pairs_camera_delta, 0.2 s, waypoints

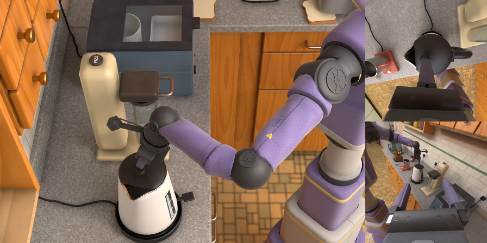R 246 -420 1526, -64 66 -38, -74 -67 9, 68. L -96 97 1435, -32 55 77, 39 -66 64, 0. Camera 2380, -3 -60 -80

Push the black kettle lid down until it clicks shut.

R: position x=+0 y=+0 z=+0 rotation rx=+0.0 ry=-0.1 rz=+0.1 | L: position x=-1 y=+9 z=+5 rotation rx=-0.1 ry=-1.4 rz=-1.3
